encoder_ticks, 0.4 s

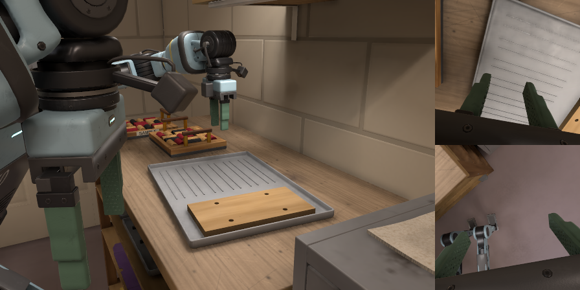R joints 145 73 -80 119 -70 112 -130, 403 -364 192, 0 0 -100, 0 -100 0, 110. L joints 131 52 -79 98 -84 104 -108, 536 296 130, 0 0 -100, 42 -91 0, 46. Torso joints 275. Base. Camera 509 -666 369, 2 95 -30, 100 -3 -2
3694,2882,1137,3404,1250,3319,572,110,3534,2637,1148,3164,1089,3235,822,46,275,0,0,2048

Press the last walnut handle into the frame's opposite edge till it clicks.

done
